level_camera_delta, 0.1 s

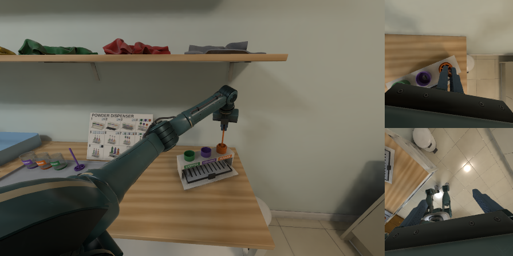R 422 56 75, 0 100 0, 83 0 -56, 110. L 165 300 597, 12 91 40, 96 -1 -28, 7. Base. Head 34 27. Camera 553, 0 45 89, 100 0 0

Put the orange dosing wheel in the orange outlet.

R500500500 L500506500500500500497 B500500500
